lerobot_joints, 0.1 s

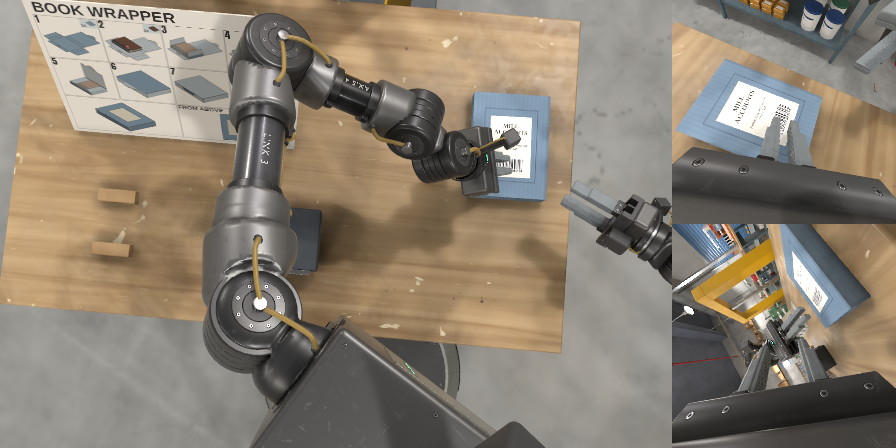R joints 50 32 -72 81 -32 36 -34, 521 -25 139, -6 98 -17, -29 -18 -94, 39. L joints 64 38 -98 112 -27 -37 -91, 510 95 73, 45 -47 -76, -73 -68 -1, 12. Torso joints 864. Base. Camera 169 208 1270, 6 5 -100, 60 -80 0
{"right_j1.pos": 49.6, "right_j2.pos": 31.6, "right_j3.pos": -72.1, "right_j4.pos": 80.7, "right_j5.pos": -31.5, "right_j6.pos": 35.6, "right_j7.pos": -33.9, "right_grip.pos": 36, "left_j1.pos": 64.4, "left_j2.pos": 37.9, "left_j3.pos": -98.5, "left_j4.pos": 112.3, "left_j5.pos": -27.2, "left_j6.pos": -37.0, "left_j7.pos": -91.5, "left_grip.pos": 11, "t1.pos": 864.3, "forward.pos": 0.0, "left.pos": 0.0, "turn_left.pos": 0.0}

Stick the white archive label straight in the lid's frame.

{"right_j1.pos": 49.6, "right_j2.pos": 31.6, "right_j3.pos": -72.2, "right_j4.pos": 80.7, "right_j5.pos": -31.6, "right_j6.pos": 35.5, "right_j7.pos": -33.9, "right_grip.pos": 36, "left_j1.pos": 66.7, "left_j2.pos": 45.0, "left_j3.pos": -97.9, "left_j4.pos": 120.6, "left_j5.pos": -30.2, "left_j6.pos": -37.1, "left_j7.pos": -89.2, "left_grip.pos": 45, "t1.pos": 864.4, "forward.pos": 0.0, "left.pos": 0.0, "turn_left.pos": 0.0}
